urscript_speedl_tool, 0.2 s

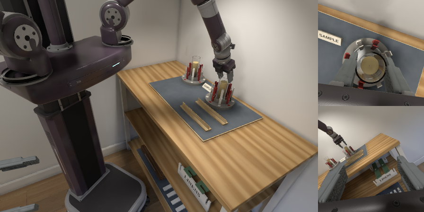R -279 389 245, 93 7 36, 31 38 -87, 94. L 353 428 876, 37 88 28, 60 0 -80, 49. Base. Camera 1408, 1 57 82, 100 -2 0

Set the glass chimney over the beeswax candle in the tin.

speedl(in_tool([0.000, 0.000, 0.000, 0.00, 0.00, 0.00]), a=5) # right
rq_move(0) # right
speedl(in_tool([-0.001, -0.001, 0.000, 0.00, 0.00, 0.00]), a=5) # left
rq_move(54) # left
set_base([0.000, 0.000, 0.00])
